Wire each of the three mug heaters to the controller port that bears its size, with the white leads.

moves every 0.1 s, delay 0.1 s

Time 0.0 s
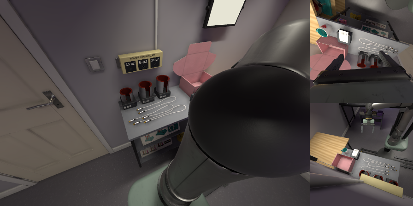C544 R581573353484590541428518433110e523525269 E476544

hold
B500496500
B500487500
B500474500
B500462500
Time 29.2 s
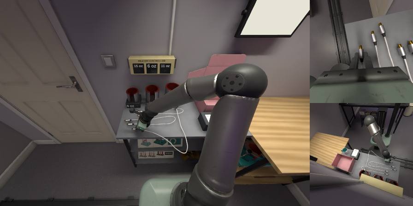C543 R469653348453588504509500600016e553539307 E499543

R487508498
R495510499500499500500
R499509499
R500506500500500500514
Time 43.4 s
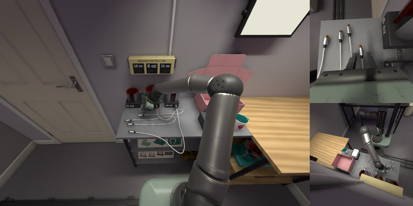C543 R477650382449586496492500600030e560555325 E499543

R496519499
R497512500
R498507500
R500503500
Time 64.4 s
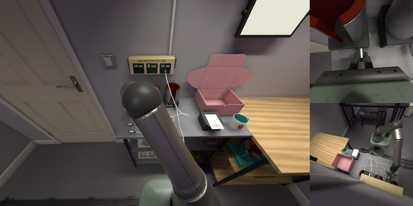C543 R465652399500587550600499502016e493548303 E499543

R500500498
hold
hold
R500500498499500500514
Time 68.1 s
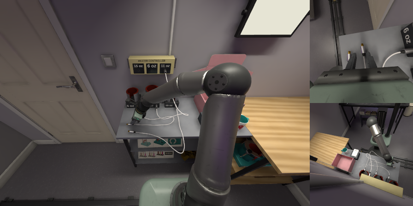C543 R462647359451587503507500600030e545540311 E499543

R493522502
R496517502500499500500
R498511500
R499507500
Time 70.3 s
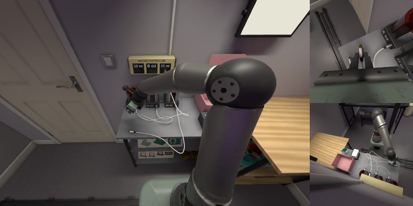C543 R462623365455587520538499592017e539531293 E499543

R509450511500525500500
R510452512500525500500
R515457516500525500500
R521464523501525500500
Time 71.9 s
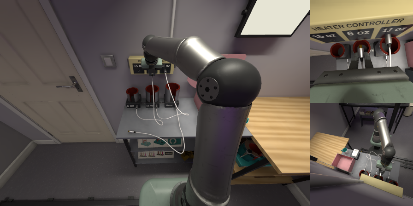C543 R497585407499586551600500502017e535532295 E499543

hold
hold
hold
hold
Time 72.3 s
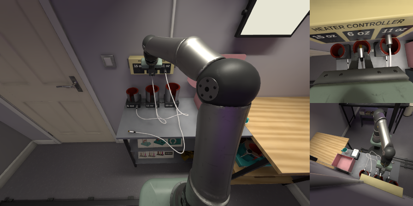C543 R497585407499586551600500502017e535532295 E499543

hold
hold
hold
hold
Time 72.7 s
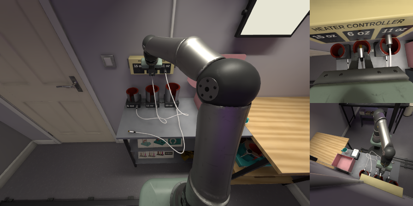C543 R497585407499586551600500502017e535532295 E499543

R500500503
R500501507
R499501510
R499501511
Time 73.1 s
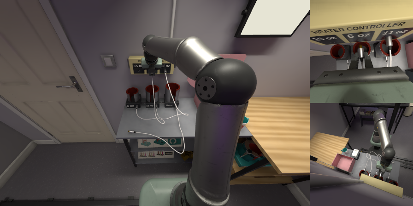C543 R497585409499586550600500502017e535533297 E499543

R499500511
R500500510
R500500507
R499500505500500500500
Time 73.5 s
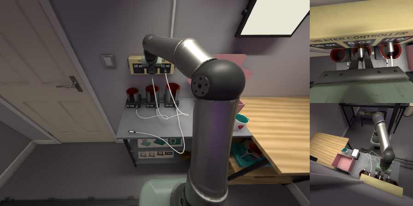C543 R496585413499586550600500502017e534535301 E499543

hold
hold
hold
hold
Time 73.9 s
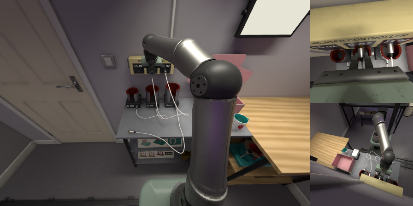C543 R496585414499587550600500502017e534535303 E499543

hold
hold
R499500505
R499500508
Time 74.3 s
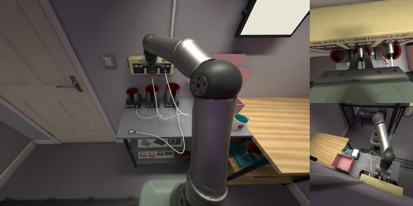C543 R496585415500587550600500502017e534535303 E499543

R499500510
R500500512
R500500510
R499500510
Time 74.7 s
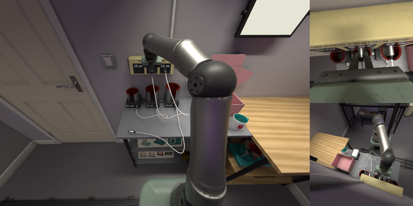C543 R496585417500587548600500502017e534537306 E499543

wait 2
R500501509
hold
R500501508
R500501503
R500501499
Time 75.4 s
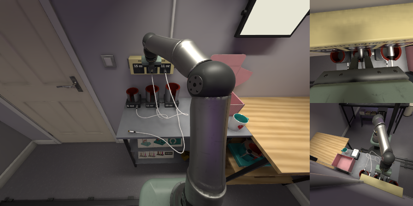C543 R496585417500587548600500502017e533537306 E499543

R500501498
hold
hold
hold
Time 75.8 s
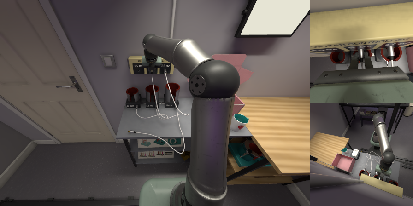C543 R496585416499586551600500502016e534536304 E499543

hold
hold
R500500500500500500500
hold
hold
hold
R500500500500500500513
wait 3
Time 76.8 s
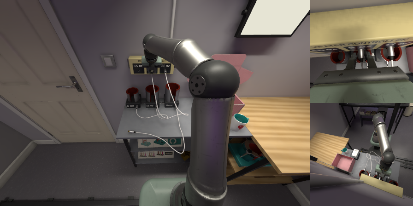C543 R496585416499586551600500502029e534536304 E499543

R500498499
R500494497
R499489494499500500500
R497484490499498500500
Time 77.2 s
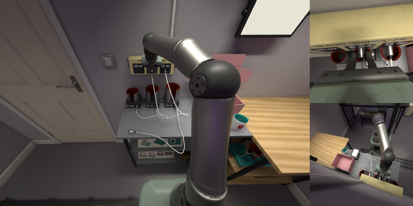C543 R496583415499586551600500502029e534536303 E499543

R494485482500495500500
R489492470500490500500
R484501460500487500500
R481506455500484500500
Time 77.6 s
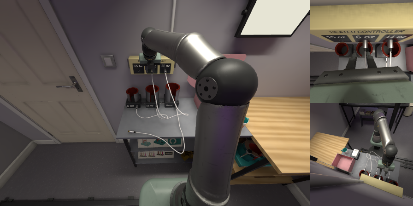C543 R492579405494586550599500513029e535532296 E499543

R480508452499483500500
R480509451499483499500
R480509450499483499500
R481509450499483500500
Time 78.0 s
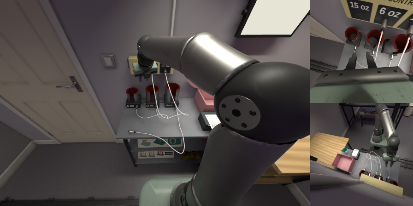C543 R483583383482587547593499538030e535527278 E499543

R481509451499483500500
R480509451499483500500
R480510452499483500500
R482513455499483500500
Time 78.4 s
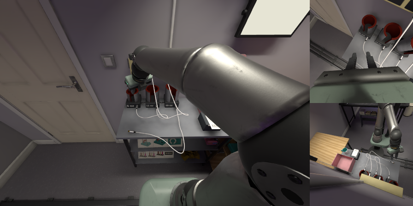C543 R475587361471587540580499561030e533525260 E499543

R485520462499482500500
R490531475499483500500
R495541486499483500500
R497548494499483500500
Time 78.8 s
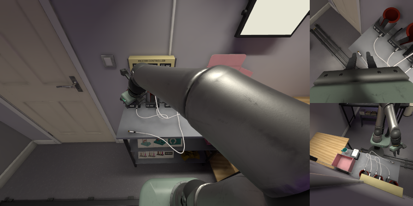C543 R469598347461587530561499579030e533525252 E499543

R498551497500483500500
R500552499500483499500
R500551498500484499500
R500550498500484500500
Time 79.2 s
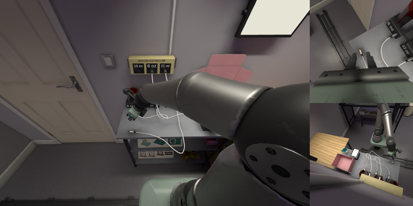C543 R469621346456588519538500592030e534525264 E499543

R500547498500486500500
R500539499500490500500
R500528499500494500500
R500517500
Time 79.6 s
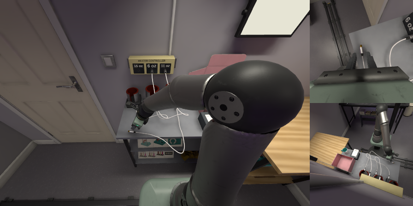C543 R468640345453588510520500598029e533528281 E499543

R500509500
R500504500
hold
R500500500
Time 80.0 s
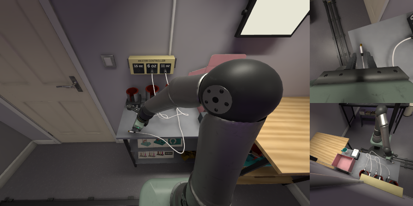C543 R468644345453588510520500598029e533529286 E499543

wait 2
R497506500500499500500
R494512501
R492519502500498500500
R490523502500498500500
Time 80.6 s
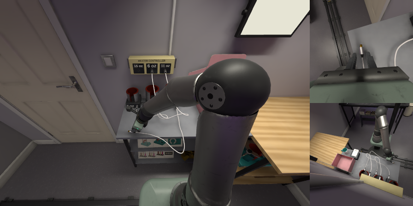C543 R467647345453588509518500598029e532530289 E499543

R492522502
R496518501
R498512500
R499506500
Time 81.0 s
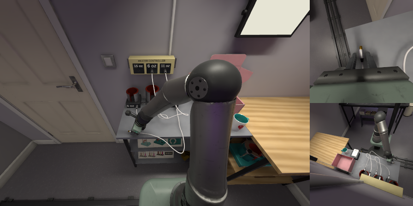C543 R464656346453588508517500599029e531534300 E499543

R500502500
hold
R500500500
R500500500500499500470
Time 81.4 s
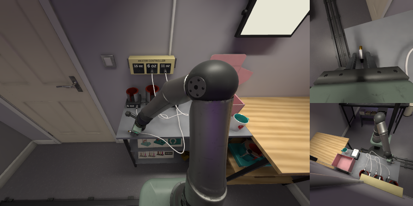C543 R463657346453588508517500599029e531535301 E499543

hold
hold
hold
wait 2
R500495502
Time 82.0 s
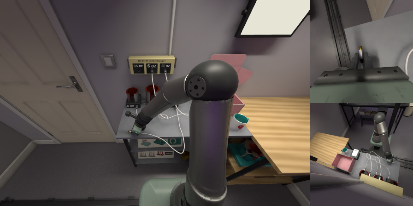C543 R463657346452588508516500599017e531535302 E499543

R500488505500501500500
R500478508
R500469512500503500500
R500461512500508500500
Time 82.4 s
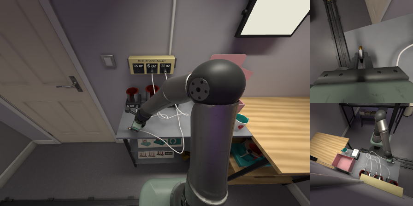C543 R464650349453588508518500598017e531533297 E499543

R501455511500514500500
R502451509500519500500
R502448509500522500500
R503447509500524500500
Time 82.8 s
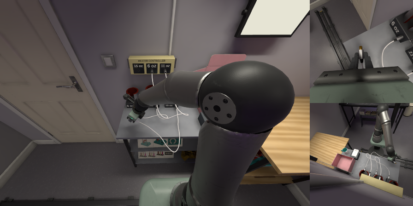C543 R464629353456588519540500591017e531528281 E499543

R503447509500524500500
R503448509500524500500
R504450511500524500500
R505458519500523500500
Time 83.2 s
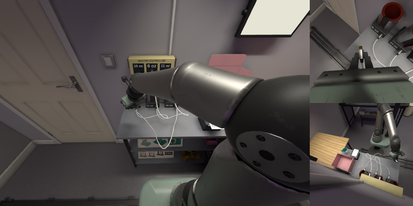C543 R466606358466588534571500571016e533525267 E499543

R506467530500523500500
R507476541500523500500
R509481548500522500500
R509484551500522501500
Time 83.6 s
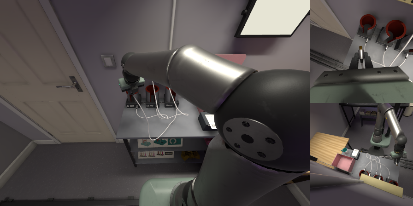C543 R469592372480588544591500542016e532526271 E499543

R509484551501522501500
R509485549501521500500
R508488547501518500500
R505494540501512500500
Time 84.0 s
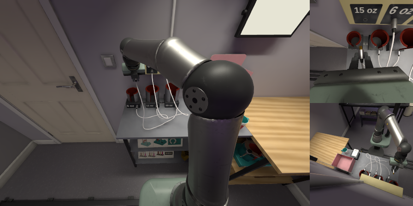C543 R473585394494588548599500511017e526530288 E499543

R503499532500507500500
R501502521500503500500
R500503512
R500501504501500500500
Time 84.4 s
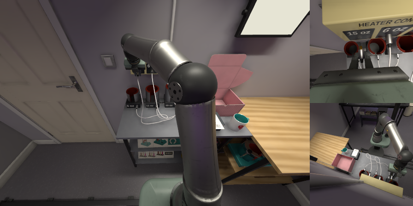C543 R474585407499588548600500501017e521536300 E499543

R500501502
R500500500
hold
hold
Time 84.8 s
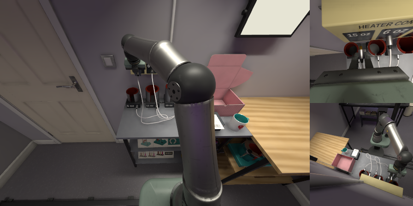C543 R474585408499587549600500501017e521537301 E499543

hold
hold
R500500503
R499500506
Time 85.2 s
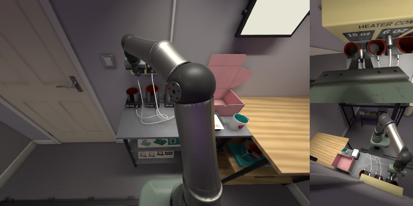C543 R474585408499587549600500502017e521536301 E499543

R499500510
R500499511
R500500511
R500500509
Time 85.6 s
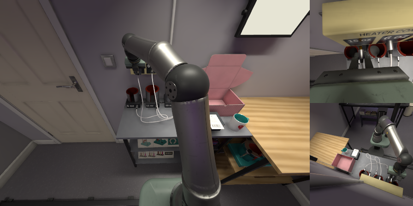C543 R474585412499587549600500502017e520539305 E499543

R500500506
R500500504
R500500503500500500500
hold
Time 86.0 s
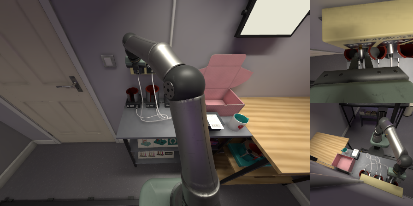C543 R474585414499588548600500501017e519540308 E499543

hold
R500500505
R500500508
R500500510
R500500511
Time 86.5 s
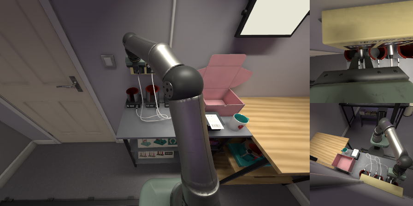C543 R474585415499588548600500501017e518541309 E499543

R500500511
R500500508
hold
hold
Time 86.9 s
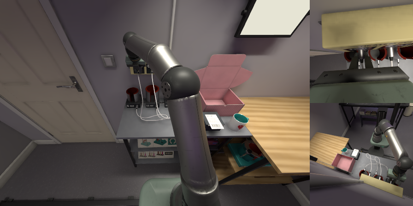C543 R474585417499588547600500501017e518543311 E499543

R500500503
R500500499
R500500498
hold
hold
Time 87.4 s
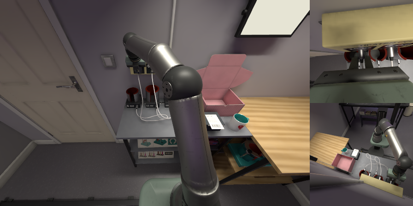C543 R474585416499587549600500502016e518541309 E499543

R500500500500500500500
hold
hold
hold
R500500500500500500513
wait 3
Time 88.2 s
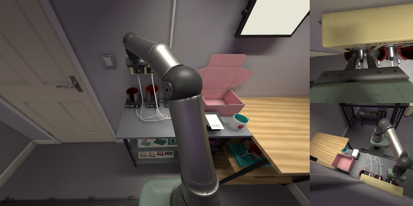C543 R474585417499587549600500502029e518541309 E499543

R500498499
R500494498
R500489496499500500500
R501483493
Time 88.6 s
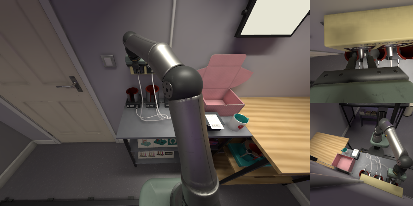C543 R474583416499587549600500502029e518541309 E499543

R505480487
R511482477
R516486469
R520488464
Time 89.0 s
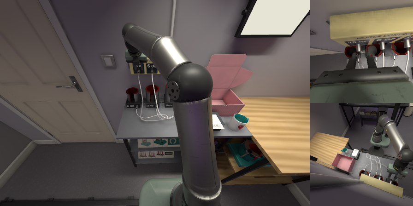C543 R477576408499588548600500502029e521538304 E499543

R522490461
R521491462
R518492467
R513495477
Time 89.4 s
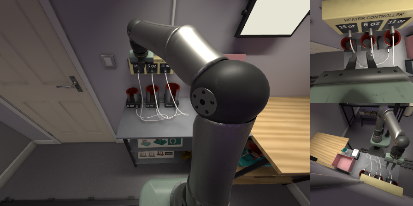C543 R486571392499587548600500502029e528529286 E499543

R507497486
R503499495
R501500499
hold
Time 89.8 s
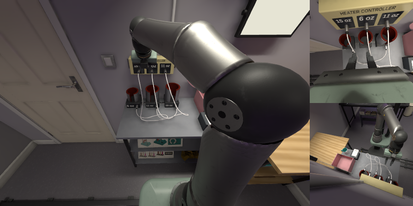C543 R489570386499588548600500502029e531527278 E499543

hold
hold
hold
hold
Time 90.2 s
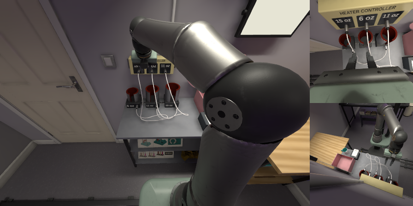C543 R489570386499588548600500501029e531527278 E499543

hold
hold
hold
hold
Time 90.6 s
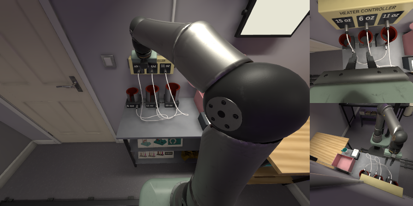C543 R489570386499588548600500501029e531527278 E499543

done
